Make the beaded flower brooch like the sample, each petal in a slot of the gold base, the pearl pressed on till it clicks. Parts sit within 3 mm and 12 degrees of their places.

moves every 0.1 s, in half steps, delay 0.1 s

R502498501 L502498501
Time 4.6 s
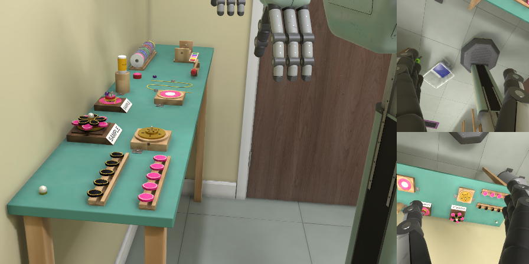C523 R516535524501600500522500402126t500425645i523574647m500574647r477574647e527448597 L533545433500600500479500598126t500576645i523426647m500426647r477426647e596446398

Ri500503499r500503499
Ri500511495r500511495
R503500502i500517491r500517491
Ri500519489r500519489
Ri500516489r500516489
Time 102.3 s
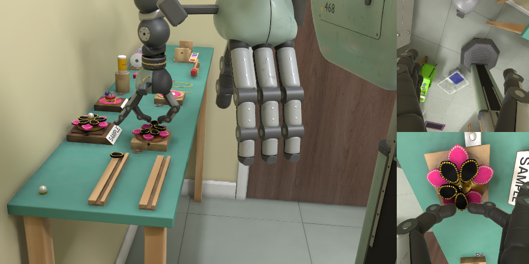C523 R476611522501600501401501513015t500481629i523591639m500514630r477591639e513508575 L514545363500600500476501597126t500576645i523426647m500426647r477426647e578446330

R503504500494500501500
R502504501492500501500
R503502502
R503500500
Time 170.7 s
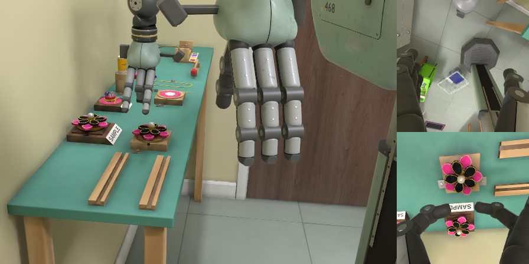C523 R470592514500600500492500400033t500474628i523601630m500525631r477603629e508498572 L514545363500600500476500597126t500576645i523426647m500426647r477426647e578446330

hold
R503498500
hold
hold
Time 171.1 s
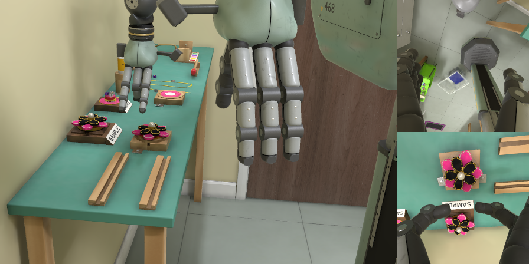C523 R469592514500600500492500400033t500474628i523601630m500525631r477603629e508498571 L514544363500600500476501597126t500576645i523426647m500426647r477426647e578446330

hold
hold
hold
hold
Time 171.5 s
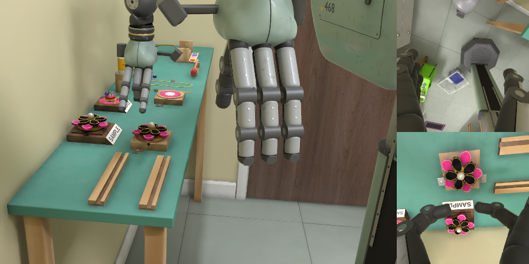C523 R469592514500600500492500400033t500474628i523601630m500525631r477603629e508498571 L514545363500600500476500597126t500576645i523426647m500426647r477426647e578446330

hold
hold
hold
hold
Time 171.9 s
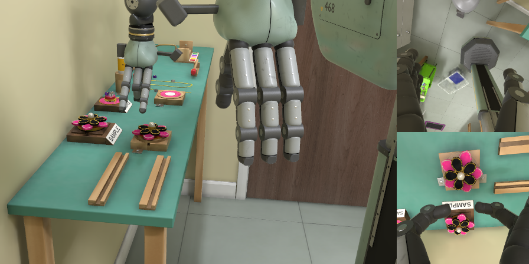C523 R469592514500600500492500400033t500474628i523601630m500525631r477603629e508498571 L514545363500600500476500597126t500576645i523426647m500426647r477426647e578446330

done
